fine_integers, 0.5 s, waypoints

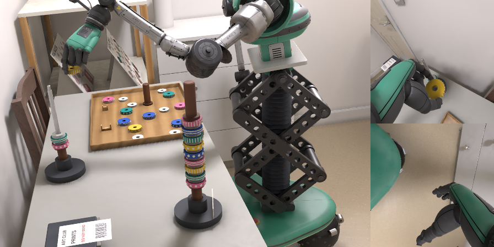R 7 -357 518, -69 16 -70, 60 -42 -69, 96, tips 15 -12 123, 21 106 124, 4 106 125, -13 107 122, -28 104 102. L 640 419 1055, 33 -14 -93, -39 -92 0, 28, tips 15 -17 124, 15 -75 125, 6 -45 65, -10 -42 57, -22 -42 52. Base. Camera 242 1763 1460, 5 -91 -41, -100 -2 -7
701,-35697,51818,-21447,-12670,7560,9600,1495,-1207,12305,2111,10568,12423,395,10635,12531,-1254,10671,12162,-2815,10437,10222,64037,41859,105507,29557,-6020,5561,2802,1469,-1693,12415,1466,-7511,12520,627,-4479,6460,-969,-4210,5734,-2177,-4174,5238,0,0,0

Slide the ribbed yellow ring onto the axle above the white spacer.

711,-35697,51821,-21448,-12673,7560,9600,1492,-1200,12307,2112,10562,12425,393,10631,12533,-1256,10666,12164,-2816,10434,10224,64684,54514,107282,29899,-5192,5648,1400,1503,-2432,12322,1539,-6799,12425,628,-4487,6461,-974,-4225,5712,-2149,-4176,5234,0,15,3
